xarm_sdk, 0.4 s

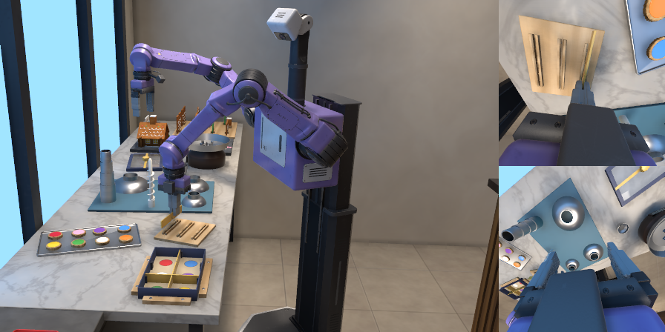R 477 -437 311, 0 0 -100, -66 -75 0, 94. L 471 -8 64, 0 0 -100, 74 -67 0, 2. Base. Camera 859 1482 723, -38 -87 -31, -92 39 3
right.set_servo_cartesian([476.9, -436.8, 311.5, 180.0, 0.1, -41.5])
right.set_gripper_position(850)
left.set_servo_cartesian([471.0, -8.1, 64.2, -180.0, 0.0, 47.9])
left.set_gripper_position(16)
base.move(0.0, 0.0, 0.0)

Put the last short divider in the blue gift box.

right.set_servo_cartesian([477.3, -436.2, 311.5, 180.0, 0.1, -41.5])
left.set_servo_cartesian([491.0, 109.7, 84.0, -180.1, 0.1, 16.7])
left.set_gripper_position(0)
base.move(-0.2, 0.0, 0.0)
